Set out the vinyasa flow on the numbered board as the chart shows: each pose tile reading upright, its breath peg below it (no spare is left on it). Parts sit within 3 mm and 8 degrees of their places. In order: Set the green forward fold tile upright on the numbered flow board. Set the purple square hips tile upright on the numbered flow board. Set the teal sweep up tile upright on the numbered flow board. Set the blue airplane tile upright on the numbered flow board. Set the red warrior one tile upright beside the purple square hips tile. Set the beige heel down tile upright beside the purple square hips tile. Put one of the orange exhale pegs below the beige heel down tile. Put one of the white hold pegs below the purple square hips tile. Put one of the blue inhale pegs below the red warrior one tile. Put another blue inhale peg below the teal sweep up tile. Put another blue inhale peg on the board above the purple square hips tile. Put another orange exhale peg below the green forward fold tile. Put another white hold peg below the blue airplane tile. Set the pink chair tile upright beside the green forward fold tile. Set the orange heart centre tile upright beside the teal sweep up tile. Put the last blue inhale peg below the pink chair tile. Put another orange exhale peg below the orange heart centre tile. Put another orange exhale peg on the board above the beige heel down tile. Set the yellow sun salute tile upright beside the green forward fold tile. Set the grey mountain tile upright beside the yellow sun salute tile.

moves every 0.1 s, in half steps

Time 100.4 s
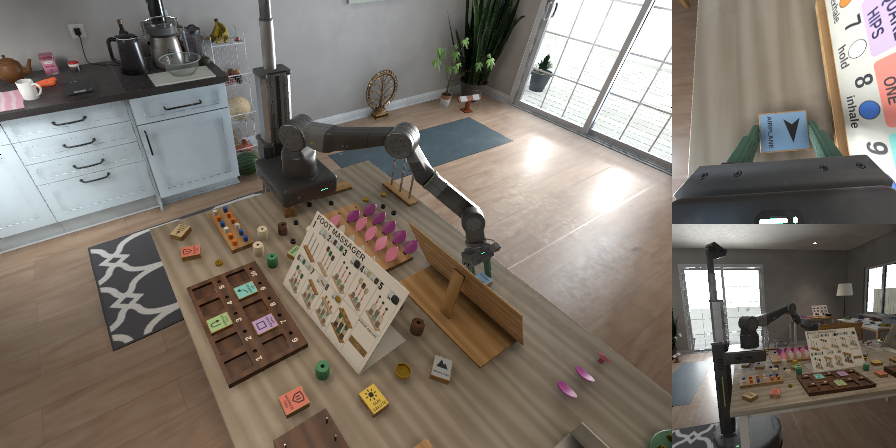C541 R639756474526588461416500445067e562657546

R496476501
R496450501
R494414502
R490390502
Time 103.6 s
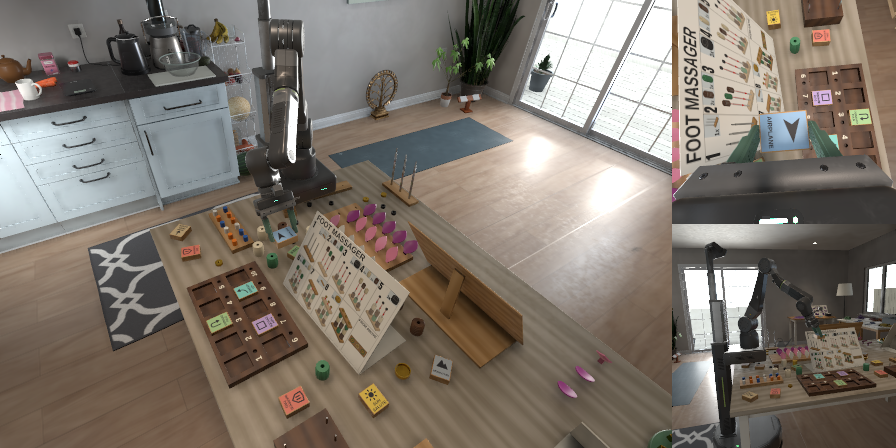C541 R464697461526588461416501447067e467579550

R374564493
R374566493
R374566493
R375566494
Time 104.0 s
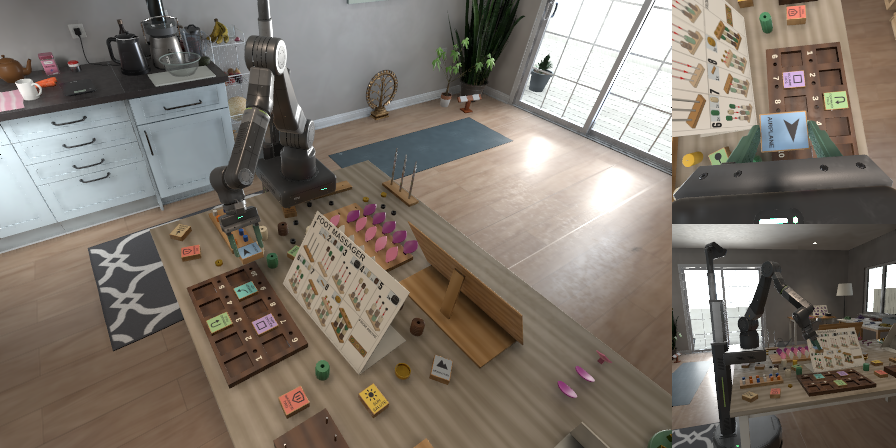C541 R437712458526588461416501447067e453587537

R375566494
R377568494
R379574493
R386578494
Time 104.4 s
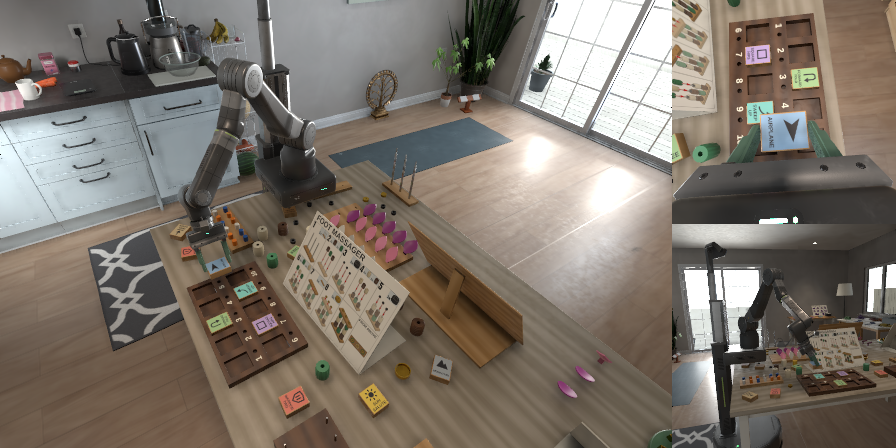C541 R410727457526588461416501446067e435600526

R403584496
R423584497
R456572498
R485552500
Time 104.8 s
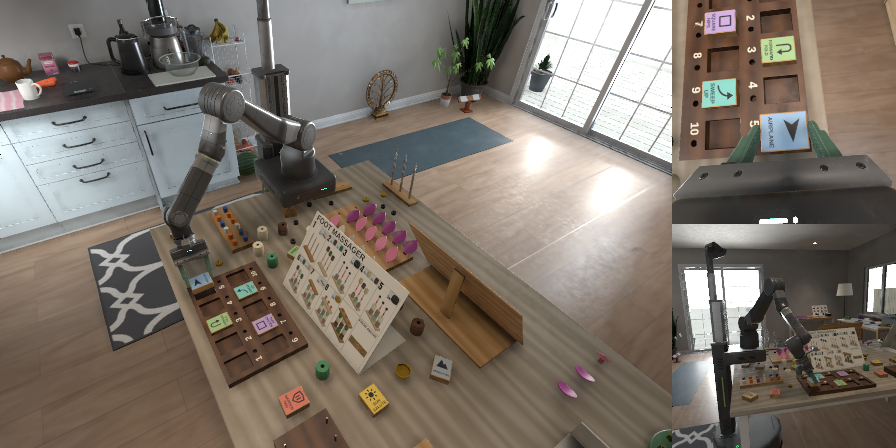C541 R396744456526588461416501446067e421616519

R501528502
R503512501
R501504502
hold
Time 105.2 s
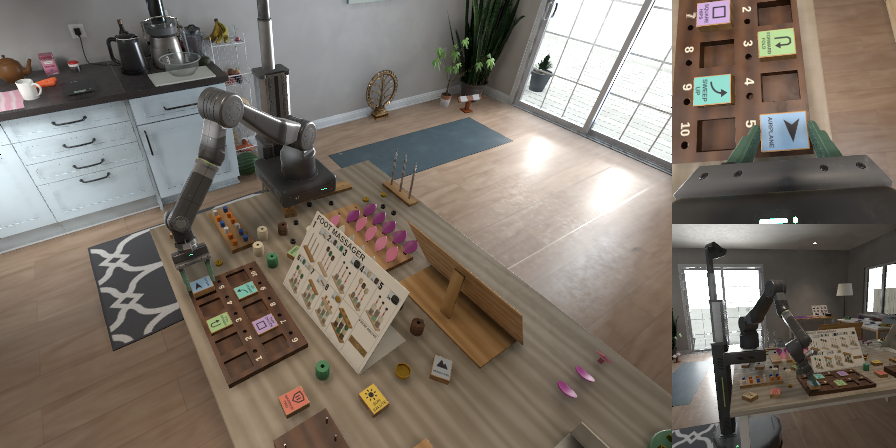C541 R396747456525588461415500447067e420619517

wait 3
R503498501
R505498502
hold
hold
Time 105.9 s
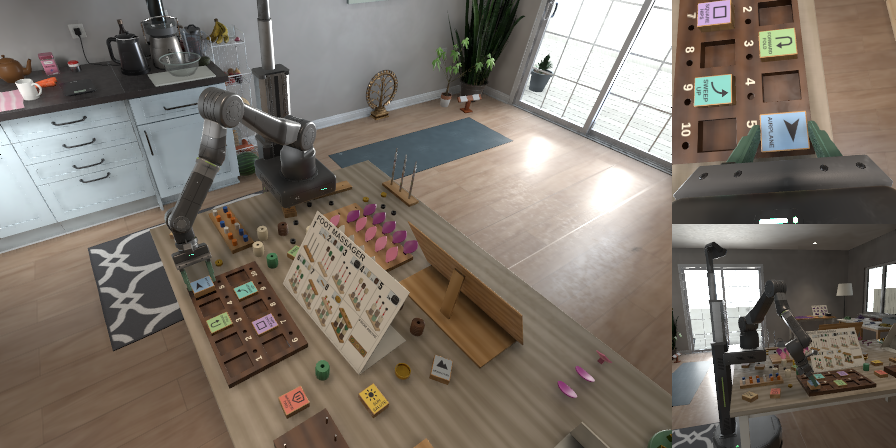C541 R397747456525588461415500447067e420619517

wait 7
R503500503
R503504503501500502500
R503508501
R501510502
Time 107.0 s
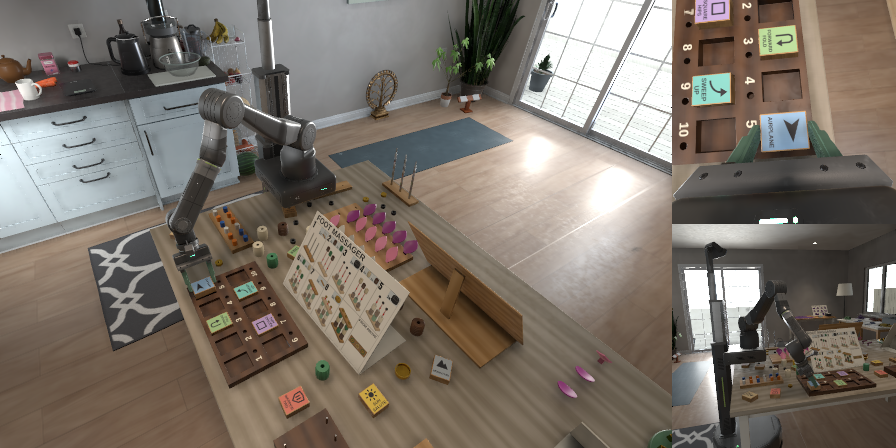C541 R397749456524589461415500447067e421619517

R501510502
R501510502
R501512502
R501498502
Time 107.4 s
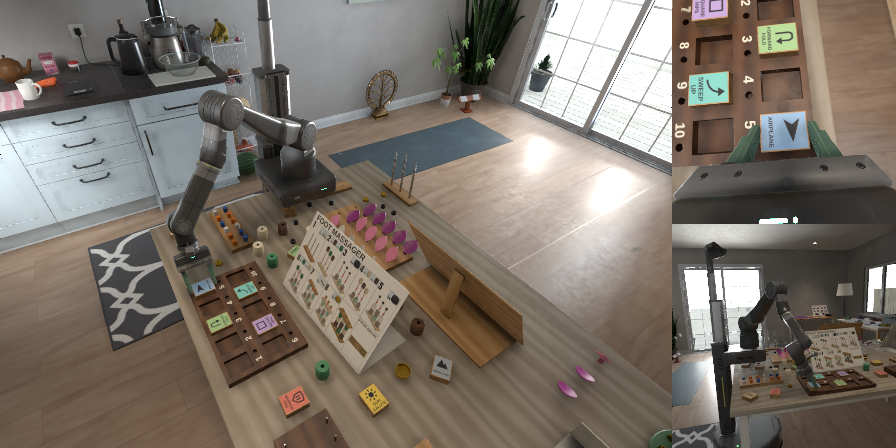C541 R397750455525589461415500447067e420620516

hold
hold
hold
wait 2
R501492502
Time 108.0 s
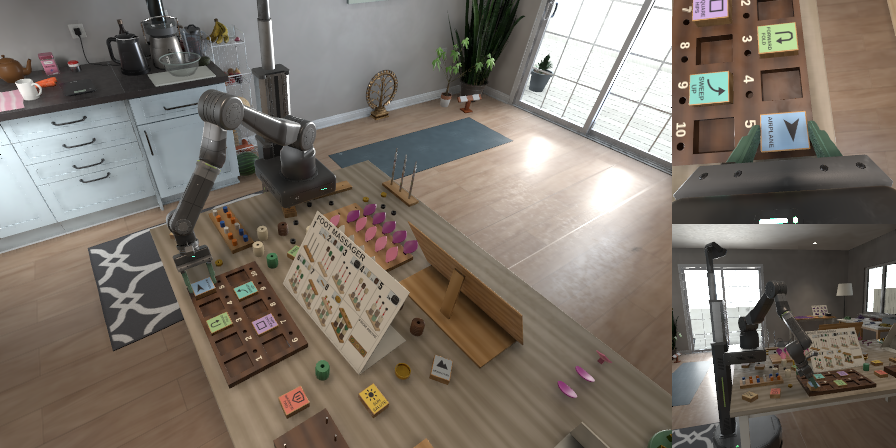C541 R397750456524589461415500447067e420620516

R501488502499500498500
R503488501491500493500
R503492501480500489500
R499496503484500492500
